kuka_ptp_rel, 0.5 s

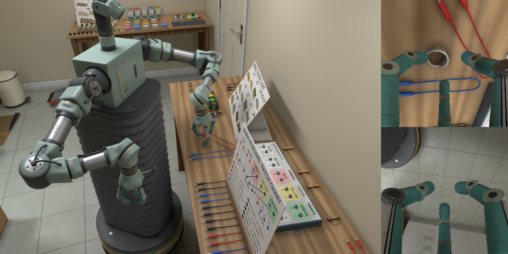R joints 15 75 -30 132 106 -111 157, 303 -384 107, -2 -2 -100, 29 -96 1, 35, tips 0 -25 147, 22 13 147, -22 13 147. L joints 73 31 -100 117 -151 108 120, 406 141 66, 7 16 -99, 42 89 17, 55, tips 0 36 146, 31 -18 147, -31 -18 147. Torso joints 432. Base. Camera 838 -1031 1016, -33 74 -58, 93 37 -4

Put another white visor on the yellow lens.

R: PTP_REL {A1 -0.19, A2 -0.09, A3 0.01, A4 -0.11, A5 -0.26, A6 0.14, A7 -0.15}
R: GRIP(35.1)
L: PTP_REL {A1 -3.99, A2 -0.79, A3 -2.28, A4 -4.44, A5 -2.39, A6 -5.17, A7 -0.80}
L: GRIP(56.4)
SET_torso({t1 1.2})
